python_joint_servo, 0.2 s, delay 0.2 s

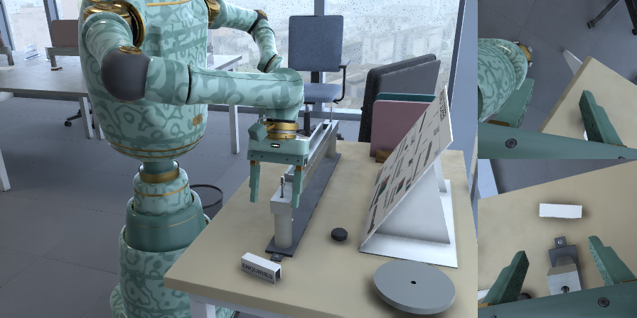R joints 85 53 -93 94 -146 110 98, 498 -365 143, -1 -30 -95, -100 0 1, 73. L joints 57 75 -89 136 82 -94 23, 271 323 68, -4 11 -99, 95 31 0, 56. Torso joints 329. Base. Camera 743 -1126 559, -35 85 -38, 93 37 -4
right.servo_j([1.492, 0.921, -1.619, 1.646, -2.554, 1.928, 1.705])
right.gripper.move(0.073)
left.servo_j([0.995, 1.316, -1.547, 2.372, 1.439, -1.643, 0.394])
left.gripper.move(0.056)
torso.move(0.329)
base.move(0.000, 0.000, 0.000)

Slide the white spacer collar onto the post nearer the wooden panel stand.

right.servo_j([1.491, 0.923, -1.618, 1.646, -2.553, 1.926, 1.703])
left.servo_j([0.996, 1.314, -1.548, 2.374, 1.441, -1.647, 0.400])
base.move(0.020, -0.024, 0.000)
